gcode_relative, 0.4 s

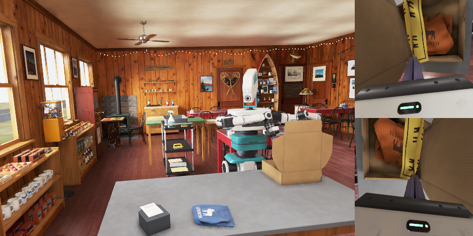R 435 42 202, 41 14 -90, 91 0 42, 2. L 434 254 203, 42 -13 -90, -91 0 -42, 2. Base. Camera 1912 -829 672, -98 12 -13, 12 99 -4

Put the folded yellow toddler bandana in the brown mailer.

T1 G91 G1 X46.9 Y0.5 Z-21.5 A0.1 B-7.0 C0.0 S0.0
T2 G91 G1 X46.4 Y0.2 Z-21.5 A-0.1 B-7.0 C-0.1 S0.0
